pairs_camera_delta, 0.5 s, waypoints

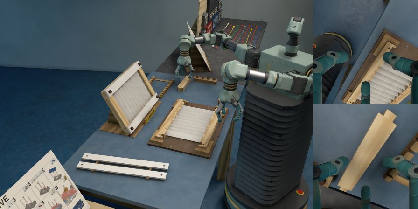R 182 -195 2341, 0 87 50, -93 -19 33, 68, tips 0 -42 147, 36 21 147, -36 21 147. L 327 56 1620, 0 87 50, -79 30 -53, 68, tips 0 42 147, 37 -21 146, -36 -21 146. Base. Camera 1886, 0 -87 -50

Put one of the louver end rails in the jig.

R: position x=+0 y=+39 z=+23 rotation rx=+0.0 ry=+0.0 rz=+0.0 grip=-1 thumb thumb_x=+0 thumb_y=+0 thumb_z=+0 index index_x=+0 index_y=+0 index_z=+0 middle middle_x=+0 middle_y=+0 middle_z=+0 | L: position x=+0 y=+0 z=+0 thumb thumb_x=+0 thumb_y=-1 thumb_z=+0 index index_x=+0 index_y=+0 index_z=+0 middle middle_x=+0 middle_y=+0 middle_z=+0 | base forward=+0 left=+0 turn_left=+0.0
